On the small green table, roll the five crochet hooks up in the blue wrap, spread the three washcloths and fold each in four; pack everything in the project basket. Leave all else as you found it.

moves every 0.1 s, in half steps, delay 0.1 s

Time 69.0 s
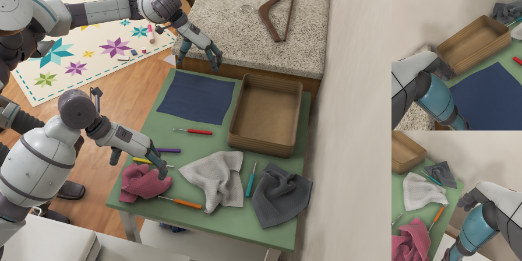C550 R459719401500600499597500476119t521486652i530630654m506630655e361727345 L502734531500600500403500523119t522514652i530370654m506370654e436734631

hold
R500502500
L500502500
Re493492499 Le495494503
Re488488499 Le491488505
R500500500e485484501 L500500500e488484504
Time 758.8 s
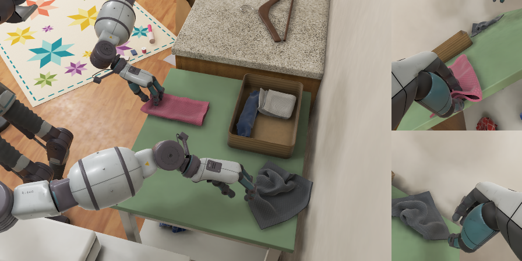C550 R530743393543590489588456480030t521533653i530583655m506583655e377704362 L457765512533594491409534525009t521457653i529427654m506428655e425698637

Lt502480493i500512495m500508497
L500500500t502483494
hold
hold
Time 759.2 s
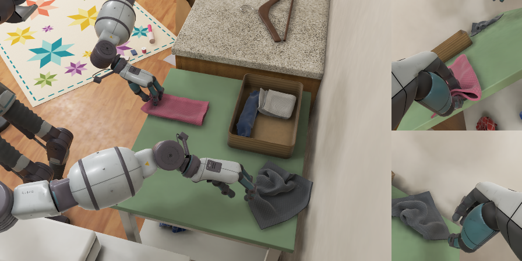C550 R530743393543590489588456480030t521533653i530583655m506583655e377704362 L457765512533594492409534525000t522452652i530430653m506432653e425698637

Lm501505498
Li499511496
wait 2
L500496500
L502490499501500502500
L506482499500500504500
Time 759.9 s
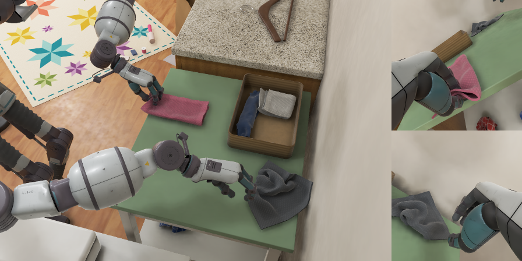C550 R530743393543590489588456480030t521533653i530583655m506583655e377704362 L457764512532594492409534525000t522452652i529430654m506432654e425698637

L508474498501500506500
L510466497502500508500m500505498
L512464498501500511500e510464497
L516466496502500512500e511464499
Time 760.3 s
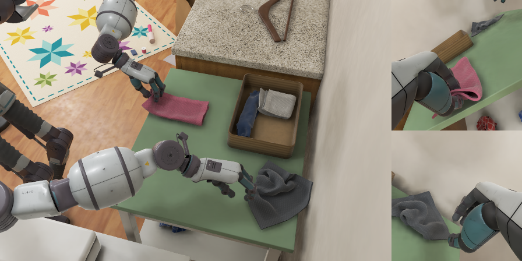C550 R530743393543590489588456480030t521533653i530583655m506583655e377704362 L459759512529596492408530525000t522452652i529430654m506432654e426695637

L520466494504500512500e512470496
L524468494504500512500t501484494e512472493
L527468495504500512500e512470493
L529468491502500512500m500505498e512474489
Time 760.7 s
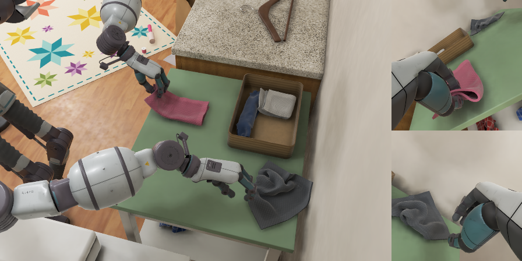C550 R530743393543590489588456480030t521533653i530583655m506583655e377704362 L463752511519598495406520526000t522452652i529430653m506433654e428688636

L531472490502500512500i500512496e512476489
L534478491504500512500e515476485
L534484491504500512500
L536486490504500512500t501483494m500505498
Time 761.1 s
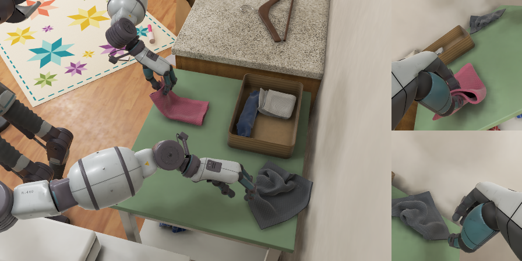C550 R530743393543590489588456480030t521533653i530583655m506583655e377704362 L469746509511599497404511526000t522452652i529431654m506433654e431682634

L537488489504500512500
L539488488502500512500
L540492490502500512500i500512496m501505498
L540496490503500510500e516482480
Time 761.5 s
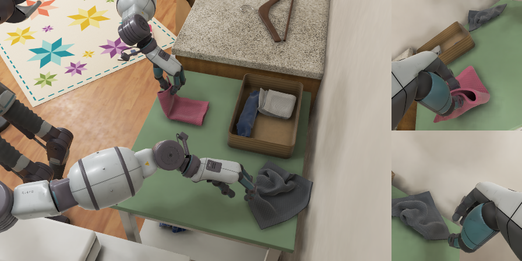C550 R530743393543590489588456480030t521533653i530583655m506583655e377704362 L477744507501600499404501526000t522452652i529431654m505434654e435679630

L540498490503500510500t502482494e517484477
L539502488504500512500
L538508491504500512500m500506497
L537514489503500510500t501481493i499512495
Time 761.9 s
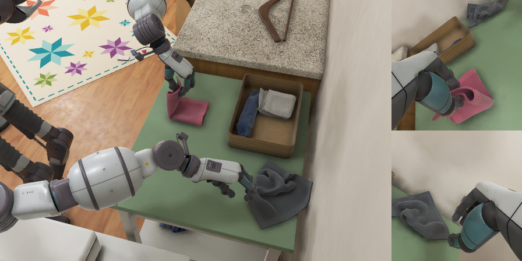C550 R530743393543590489588456480030t521533653i530583655m506583655e377705362 L484744505494600501404494526000t522452652i530431654m506434654e438677625

L538516491503500510500
L536518490503500510500
L534520491503500510500
L529524491501500511500e514500475
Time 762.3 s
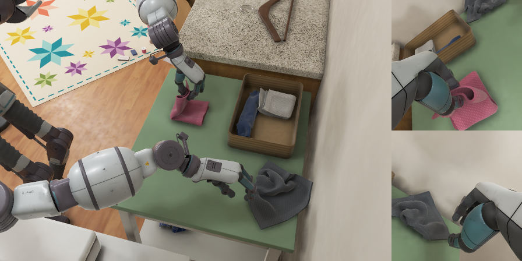C550 R530743393543590489588456480030t521533653i530583655m506583655e377705362 L492748503485599504405484526000t522452653i529431654m505434654e442678619

L528524492501500511500e512504476
L524524494502500508500e510508476
L518524495504500507500
L512518498503500505500
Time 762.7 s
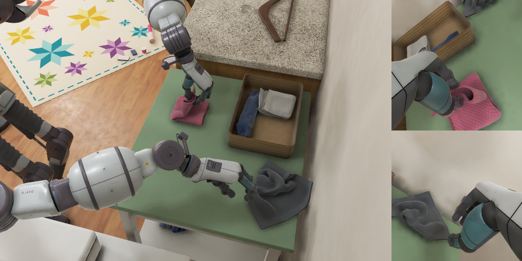C550 R530743393543590489588456480030t521533653i530583655m506583655e377704362 L498753502477597506406476526000t522452653i529431654m505434654e444679614

L508510498
hold
hold
hold
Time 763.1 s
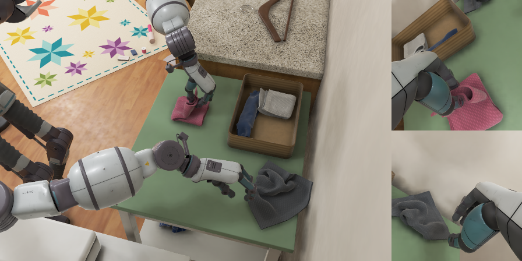C550 R530743393543590489588456480030t521533653i530583655m506583655e377704362 L499755501475597507407474526000t522452653i529431654m505434654e445680612

hold
hold
L502502499501500502500
L505504497500500504500
L509506495501500506500
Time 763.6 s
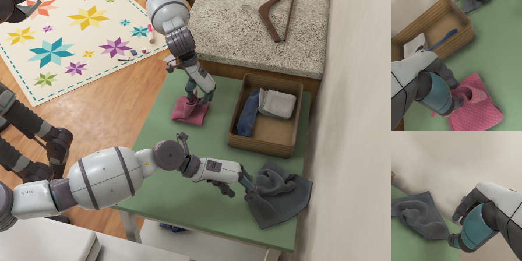C550 R530743393543590489588456480030t521533653i530583655m506583655e377704362 L499755501475597507407474526000t522452653i529431654m505434654e445680611

L512510496502498508500
L514514497503500510500
L516516496504500512500
L512516496503500510500
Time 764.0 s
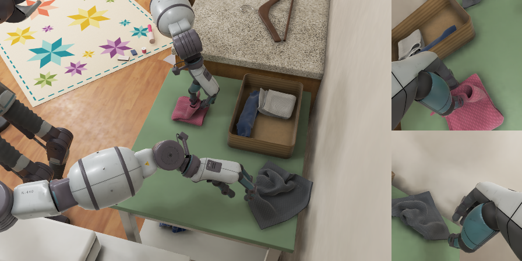C550 R530743393543590489588456480030t521533653i530583655m506583655e377704362 L501757501469595508408468525000t522452653i529431654m506434653e447681608

L508516498501500506500
L504512500502500504500
L504506500
hold
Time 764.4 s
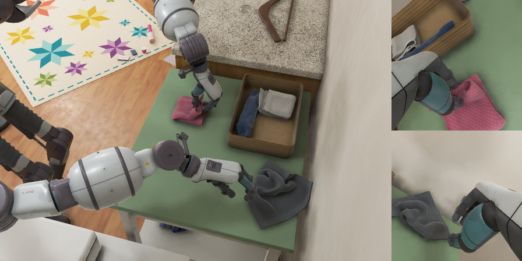C550 R530743393543590489588456480030t521533653i530583655m506583655e377704362 L503760500464593510410463525000t522452653i529431654m506434653e448683604

L500500500500500500500
hold
L500500500
hold
L504502495
L509502491
L510502490
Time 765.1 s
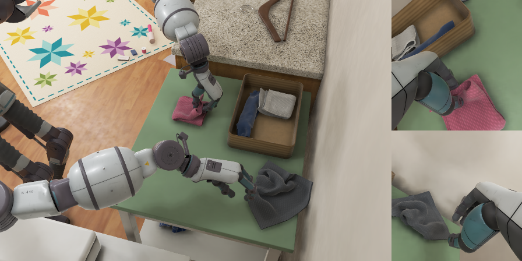C550 R530743393543590489588456480030t521533653i530583655m506583655e377704362 L503760500464593510410463524000t522452653i529431654m506434653e448683604

L507500492
L503500494
hold
L502500499
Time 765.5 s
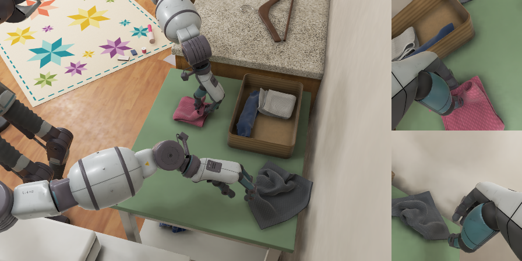C550 R530743393543590489588456480030t521533653i530583655m506583655e377704362 L505761498464593510411462524000t522452653i529431654m506434653e449683601

Li500512496
L502498499t501487495i500508497m501502498
L502496499t500496498i501502499m500498500e502492499
L504496498t499506501i501495501m500491501e503492496
L506498499t499503501i501497501m500494501e503496496
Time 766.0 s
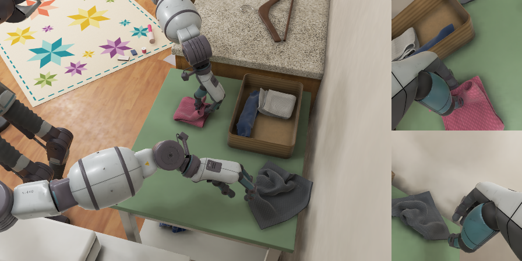C550 R530743393543590489588456480030t521533653i530583655m506583655e377704362 L505760498464593510410463524001t522453652i529431654m506433653e449683601

L506500499t499507501i500494501m500492501
L504498500t500503500i500498500m500498500
L506496499t500505500i500496500m500496500
L506496499t500501500i500499500m500501500
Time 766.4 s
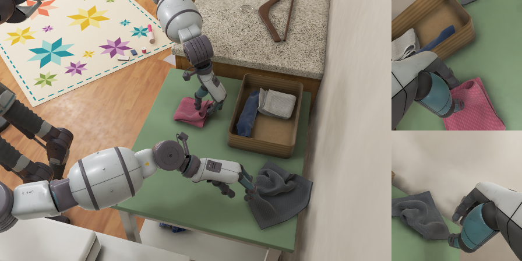C550 R530743393543590489588456480030t521533653i530583655m506583655e377705362 L506760497464593510411463524013t521458653i530426655m506425654e450682600

L505496497t500503500i500496500m500497500
L505494497t500501500i500499500m500499500
L506494499t500504500i500496500m500495500
L506492499t500501500i500499500m500499500
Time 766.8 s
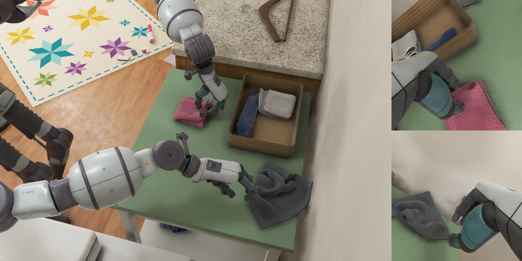C550 R530743393543590489588456480030t521533653i530583655m506583655e377705362 L508759497464593510411463524019t521462653i530422655m506422654e450682600

L506490499t500504500i500496500m500496500
L505486497t501501500i500499500m500499500
L504484498t501504500i500496500m500496500
L502480499t500501500i500499500m500499500
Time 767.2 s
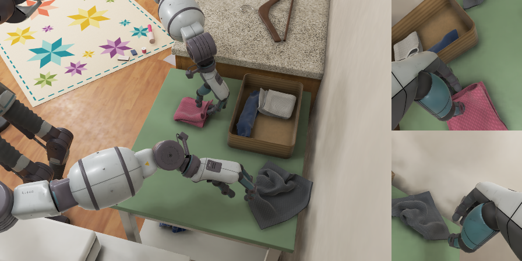C550 R530743393543590489588456480030t521533653i530583655m506583655e377705362 L509757497464593510411463524026t521465653i530419655m506419654e450681599

L500480500t500504500i500496500m500496500
L498482501t500507500i500494500m500494500
L498490501t500510500i500491500m500491500
Lt500510500i500491500m500491500
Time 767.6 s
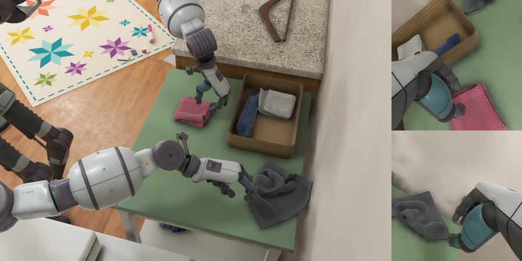C550 R530743393543590489588456480030t521533653i530583655m506583655e377705362 L509753497464593510410463524034t521469653i530415655m506415654e450680599

Lt500506500
hold
hold
L496500500499502498500
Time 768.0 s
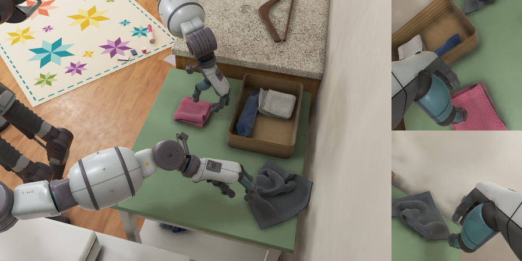C550 R530743393543590489588456480030t521533653i530583655m506583655e377705362 L509752497464593510410463524052t521478653i530406655m506406654e450679599

L488500504497502495500
L479500507497500490500e490494528
L472500511496500484500
L463500511494502480500
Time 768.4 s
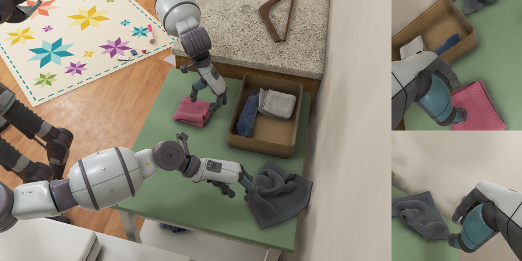C550 R530743393543590489588456480030t521533653i530583655m506583655e377704362 L506752498469595509409468525052t521478653i530406655m506406654e449679603

L457502514493502479500
L455504513492502477500
L456506515492502477500
L457510514493502479500e476508544
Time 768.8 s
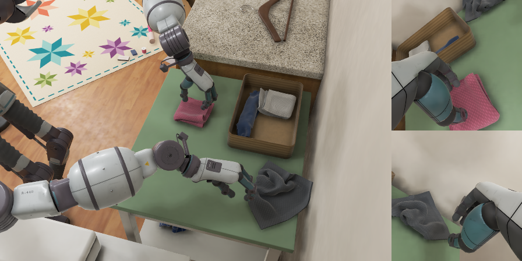C550 R530743393543590489588456480030t521533653i530583655m506583655e377704362 L498753500486599504405485528052t521478653i530406655m506406654e444680613

L459512513494502480500e478508539
L459516513494502480500e478516535
L459518513494500480500e477522533
L460520514494500480500e477522533
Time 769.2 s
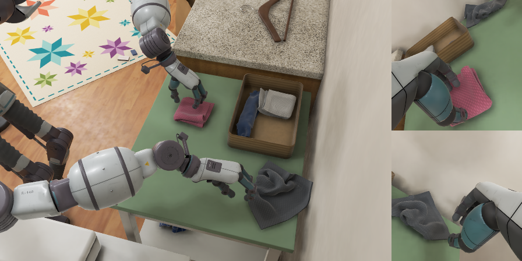C550 R530743393543590489588456480030t521533653i530583655m506583655e377704362 L491755502500600500404500530052t521478653i530406655m506406654e439683622

L462518513494502480500
L469520510495502487500
L480522506496500493500
L492520502498500496500
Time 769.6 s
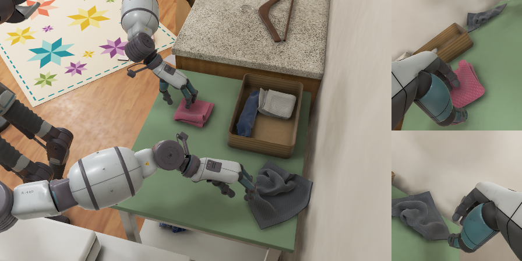C550 R530743393543590489588456480030t521533653i530583655m506583655e377705362 L483759505514599495406514530052t521478653i530406655m506406654e435687628

L496514500
hold
L500502500
hold
hold
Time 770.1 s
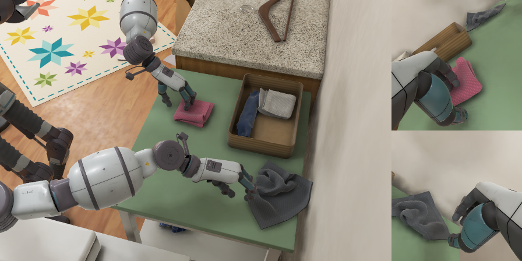C550 R530743393543590489588456480030t521533653i530583655m506583655e377704362 L482762505515599495406515530052t521478653i530406655m506406654e434690629

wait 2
L500502500502500499500
L500504500
hold
L498502501
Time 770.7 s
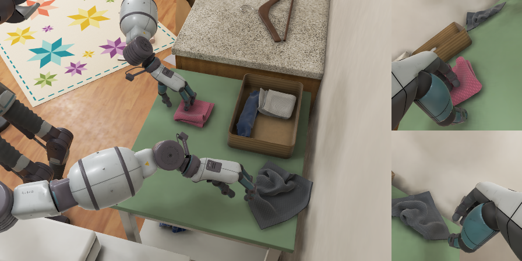C550 R530743393543590489588456480030t521533653i530583655m506583655e377704362 L482762505515599496406515530052t521478653i530406655m506406654e434690628

L495502503
L488502504
L484502504
L480504506
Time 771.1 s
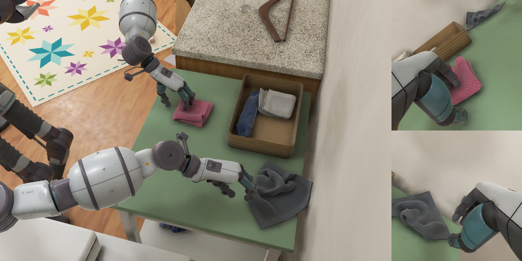C550 R530743393543590489588456480030t521533653i530583655m506583655e377704362 L481763506515599496406516530052t521478653i530406655m506405654e434690629

L476504506
L470504507500498500500
L466502509
L464502510499498498500i499500500
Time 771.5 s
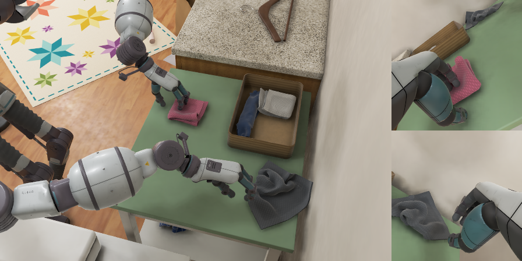C550 R530743393543590489588456480030t521533653i530583655m506583655e377704362 L475763507515599496406516529052t521478653i530405655m506405654e432692631

L464504510
L463504511499498498500t500501500
L464504510501498497500i500499500m500499500
L464504510500498496500
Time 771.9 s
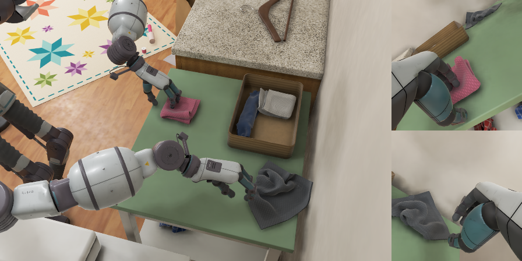C550 R530743393543590489588456480030t521533653i530583655m506583655e377704362 L468763509517598495406518528053t521479653i529405655m506405654e429694633

L464506508499498494500t500501500i500499500m501499500
L464506510499498494500i500499499m501499500
L464506510498498492500t500502500
L465508512496500488500i500499500m500499500
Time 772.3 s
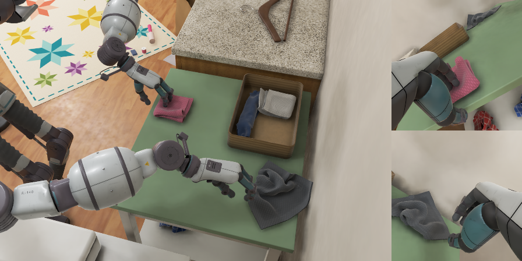C550 R530743393543590489588456480030t521533653i530583655m506583655e377704362 L460764511522597494406523526056t521480653i529403654m506403655e427697635

L467510511495500482500t500502500i501498500m500498500
L469512510494500476500t500502500
L472516508492500472500i500499500m499499500
L474518507492500472500t500502500i500499500m499499500
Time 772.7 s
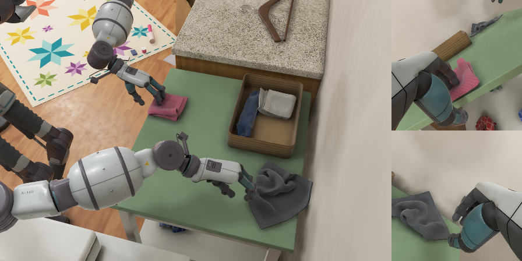C550 R530743393543590489588456480030t521533653i530583655m506583655e377704362 L455765513534594491410535525060t521482653i530401654m506401655e423703638

L478516505492500472500t500502500i500498500m499498500
L484516504493500474500
L489516501494500476500
L494512501495500482500
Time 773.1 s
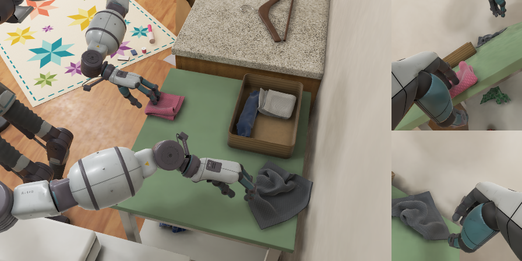C550 R530743393543590489588456480030t521533653i530583655m506583655e377704362 L451768514553584486419555522065t521484653i530398654m505398655e418711639

L496508502496500488500i500501501m501501500
Lm501502500
L500504500i499502501
Li499502500
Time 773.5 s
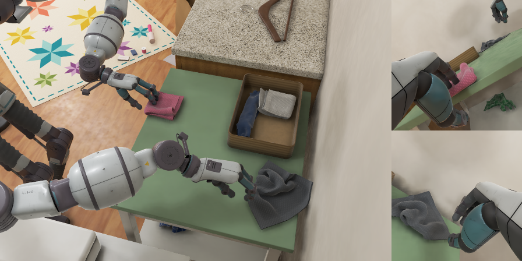C550 R530743393543590489588456480030t521533653i530583655m506583655e377704362 L450769514559579484424561521065t521484653i530398655m506398655e416715639

Lm500502500
hold
L498502501499500498500t501497500
L495504503499500494500t500499500m500502500
L493504504498500492500t500498500m500501500
L493504504498500492500t500494499i500505499m500503499
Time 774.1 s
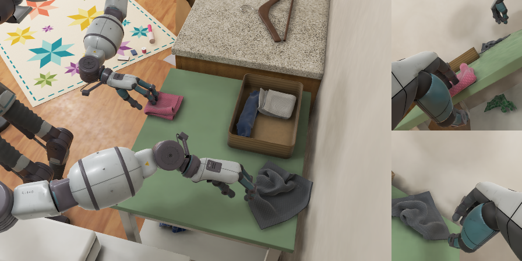C550 R530743393543590489588456480030t521533653i530583655m506583655e377704362 L450770514561578483425563521063t521482653i529399655m506399655e415715639

L496502502499500494500t500501500i501500500m500501500
L500500500499500494500t500502500i501501500m500502500
L502494499499500494500i500501500m500502500
L504488500498500492500t500499500i500502500e504496498
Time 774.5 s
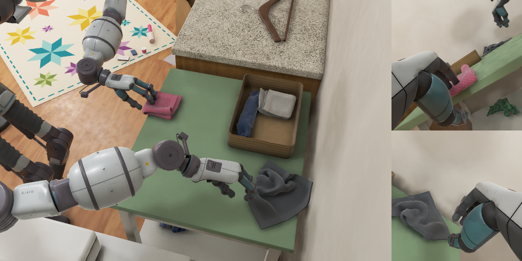C550 R530743393543590489588456480030t521533653i530583655m506583655e377704362 L449770514565574483428567520061t521482653i530400655m506400655e414717639

L512486496495500491500m500501500
L518488495496500493500t501493500i500504500m500502500
L520496494500500496500t500498500i500503500m500503500
L522500495t500498500m500501500
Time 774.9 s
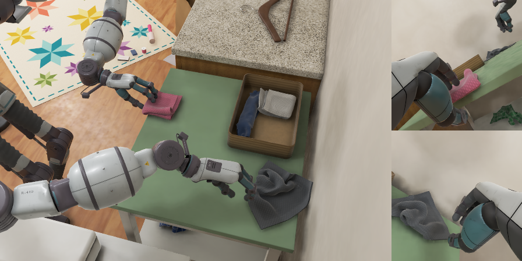C550 R530743393543590489588456480030t521533653i530583655m506583655e377704362 L451767514569570481432571519057t521480653i530403655m506402654e415717639

L518506495t500491499i500507499m500504499
L512508498t500498500i500503500m500503500
L506506499t500497500i500505500m500505500
L504502500t500498500i500504500m500504500
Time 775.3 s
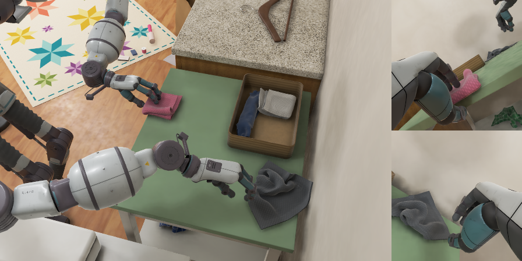C550 R530743393543590489588456480030t521533653i530583655m506583655e377704362 L455768513569570481433572519046t522473653i530409654m506406654e415717638

L504498500i500505500m500505500
L504494500500500504500t500497500i500505500m500504500
L505492497502500508500t500497500i500505500m500504500
L505490497505500513500t500496500i500505500m500506500e512480501
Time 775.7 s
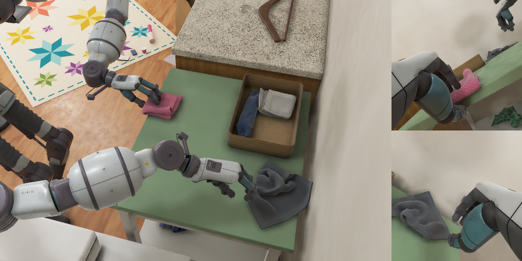C550 R530743393543590489588456480030t521533653i530583655m506583655e377704362 L456767513569570481432571519039t522472653i530413655m506411654e416716638

L506488499506500520500i500505500e514472501
L506486499506500524500t499496500i500505500m500504500e515466503
L508486498508500528500i500505500m500505500
L510484497508500528500t500495500i500506500
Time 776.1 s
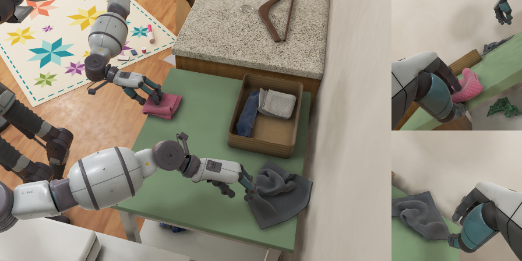C550 R530743393543590489588456480030t521533653i530583655m506583655e377704362 L457766512559579484424561521030t522468653i530419655m506417654e418711638

L510488497505500522500i500506500m500505500
L510490497504500516500t500495500i500506500m500505500
L508492498503500510500t500493500i500505500m500505500
L504496498502500508500t500496500m500505500
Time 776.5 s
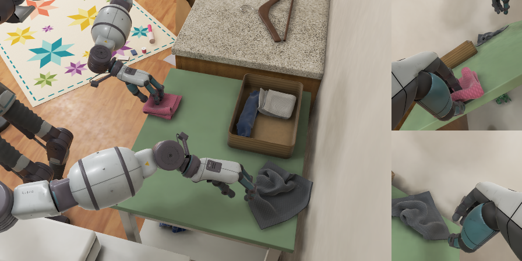C550 R530743393543590489588456480030t521533653i530583655m506583655e377704362 L458764512545588488415547524019t522463653i530425655m506422655e421706638

L502498499t500496500m500505500
Li500503499m500501500
Lt501490497i500509497m500503498
Lt501481494i499515495m500506497
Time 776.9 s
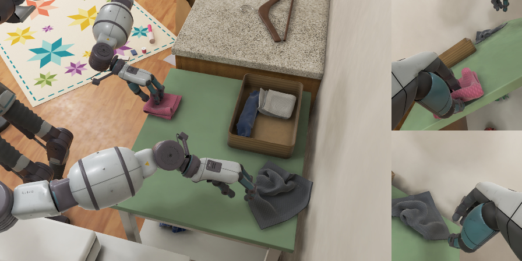C550 R530743393543590489588456480030t521533653i530583655m506583655e377704362 L459763512542590488413544524012t522459653i530428655m506426655e421704638

Lt502477492i499518494m500508497
Li499517494m500507497
Lt502478492
Lm500506497
hold
Li500517493
Lm501507497
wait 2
L503496501
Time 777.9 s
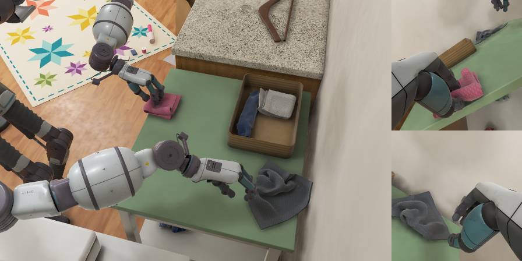C550 R530743393543590489588456480030t521533653i530583655m506583655e377704362 L459763512542590488413544524006t522457653i530431655m506429654e421704638

L506488499499500498500
L510476497
L515466494500500496500t502478492e510482497
L520458491500500496500e513478495
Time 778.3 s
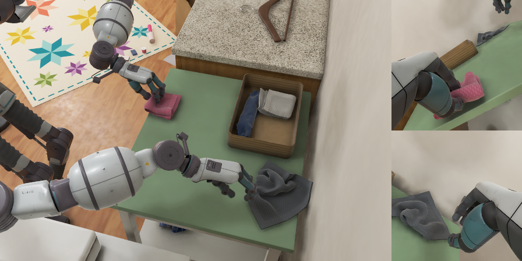C550 R530743393543590489588456480030t521533653i530583655m506583655e377704362 L461759511543589488414545524006t522456653i530431655m506429654e422704638

L526454489500500496500e513480495
L530454488500500496500e513480495
L535456486499500494500e514482492
L537458485498500492500e513486491
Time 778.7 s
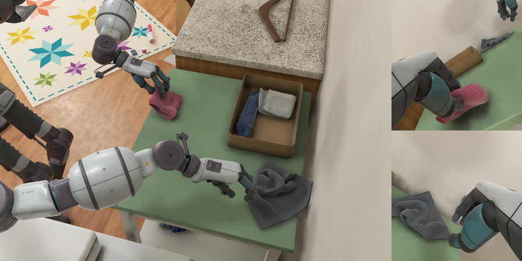C550 R530743393543590489588456480030t521533653i530583655m506583655e377704362 L467750509546588488415548523006t522456653i530431655m506429654e424699637

L539460484e515484490
L539462484497500495500e515484490
L541462483496500493500
L542466485498500492500
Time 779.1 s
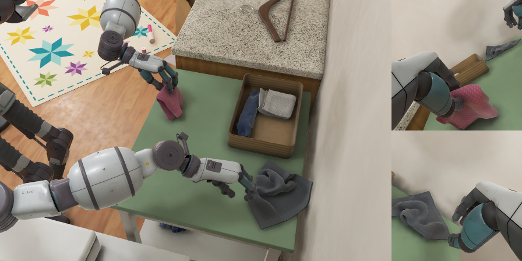C550 R530743393543590489588456480030t521533653i530583655m506583655e377704362 L474742506549586487417551523006t522456652i530431655m506429654e428696635

L545470483499500494500
L546472480499500494500e517486484
L546474480499500494500
L546474480497502495500
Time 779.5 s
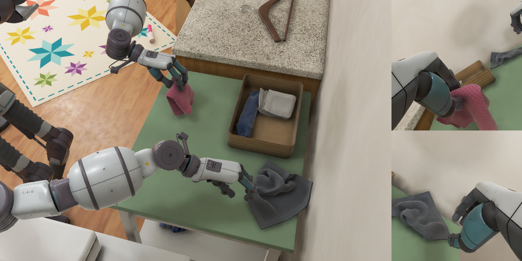C550 R530743393543590489588456480030t521533653i530583655m506583655e377704362 L485735502554583486420556522006t522456652i530431655m506429654e431694632

L547474482497502495500
L547472482499500494500e516488483
L547472482499500494500e516488480
L547474482499500494500e515492481
